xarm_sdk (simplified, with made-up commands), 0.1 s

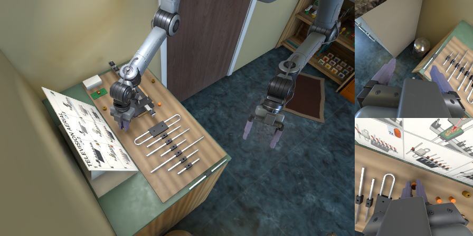R 531 -245 62, 20 3 -98, 13 -99 0, 15. L 372 297 208, 63 11 -76, 17 -98 0, 94. Base. Camera 881 197 967, -48 -24 -84, -50 87 4
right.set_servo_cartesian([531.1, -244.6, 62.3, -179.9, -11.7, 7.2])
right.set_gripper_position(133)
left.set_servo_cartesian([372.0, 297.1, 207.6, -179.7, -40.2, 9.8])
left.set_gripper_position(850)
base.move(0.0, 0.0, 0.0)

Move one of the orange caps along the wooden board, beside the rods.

right.set_servo_cartesian([549.6, -194.3, 62.3, -179.8, -11.8, 7.2])
right.set_gripper_position(3)
